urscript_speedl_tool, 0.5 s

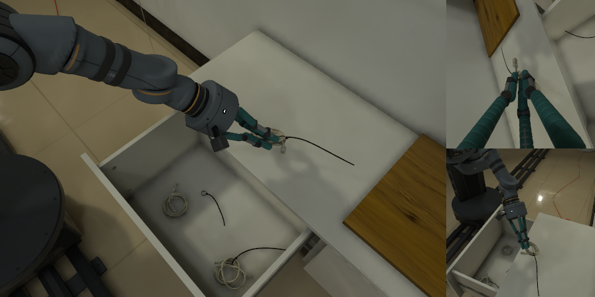R 91 618 387, 74 67 -2, -40 43 -81, 12. Camera 1000, -2 86 51, 100 2 0

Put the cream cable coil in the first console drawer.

speedl(in_tool([-0.046, 0.182, -0.144, -0.24, -0.03, 0.33]), a=5)
rq_move(242)
